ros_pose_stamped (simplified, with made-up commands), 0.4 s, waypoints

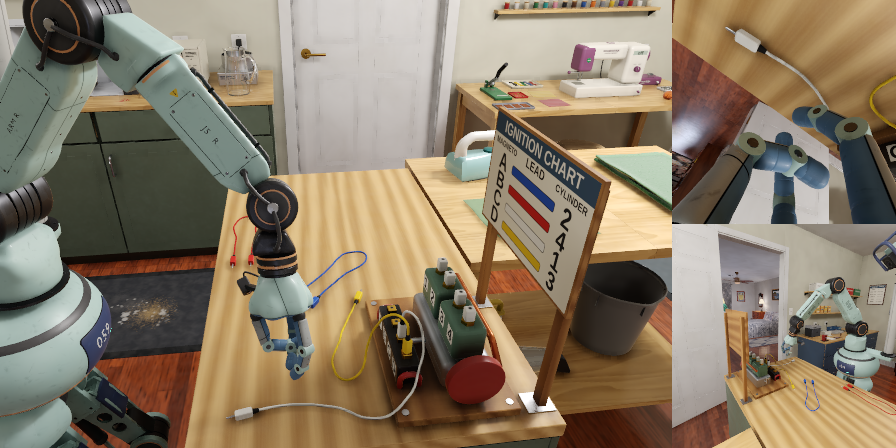R 444 -259 954, 2 -35 -94, 99 17 -4, 26, tips 0 28 103, 15 9 147, -15 9 147. Base. Camera 452 -806 1514, 11 86 -50, 99 -13 -1
pose: {position: {x: 0.4443, y: -0.2595, z: 0.9536}, orientation: {x: 0.633, y: 0.754, z: -0.128, w: 0.120}}
gripper: {position: 0.0263}
thumb: {thumb_x: 0.0000, thumb_y: 0.0282, thumb_z: 0.1027}
index: {index_x: 0.0154, index_y: 0.0087, index_z: 0.1469}
middle: {middle_x: -0.0152, middle_y: 0.0089, middle_z: 0.1468}
base: {forward: 0.0000, left: 0.0000, turn_left: 0.000}

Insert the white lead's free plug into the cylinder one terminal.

pose: {position: {x: 0.4157, y: -0.2591, z: 0.9239}, orientation: {x: 0.626, y: 0.744, z: -0.208, w: -0.104}}
gripper: {position: 0.0260}
thumb: {thumb_x: 0.0000, thumb_y: 0.0285, thumb_z: 0.1026}
index: {index_x: 0.0158, index_y: 0.0083, index_z: 0.1471}
middle: {middle_x: -0.0152, middle_y: 0.0085, middle_z: 0.1471}
base: {forward: 0.0000, left: 0.0001, turn_left: 0.000}
